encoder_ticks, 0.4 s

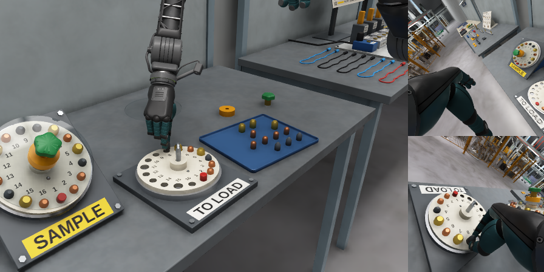R joints 38 51 -76 88 48 -25 13, 509 -232 65, 1 0 -100, 82 57 0, 4, tips 15 32 124, 16 58 126, 7 45 62, -10 43 56. L joints 27 -7 -20 122 -11 -115 15, 499 94 436, 0 0 -100, -100 0 0, 96, tips 15 12 123, 21 -106 124, 4 -106 125, -13 -107 122. Torso joints 561. Base. Camera 1038 378 507, -65 -60 -47, -68 73 1
2480,2630,1180,3045,2597,1761,2195,4,15,32,124,16,58,126,7,45,62,-10,43,56,2357,1969,1816,3439,1924,741,2214,96,15,12,123,21,-106,124,4,-106,125,-13,-107,122,561,0,0,2048

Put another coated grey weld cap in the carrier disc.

2480,2620,1176,3028,2602,1770,2187,0,16,44,121,18,46,122,7,45,62,-10,43,56,2357,1969,1816,3439,1924,741,2214,96,15,12,123,21,-106,124,4,-106,125,-13,-107,122,561,0,0,2048
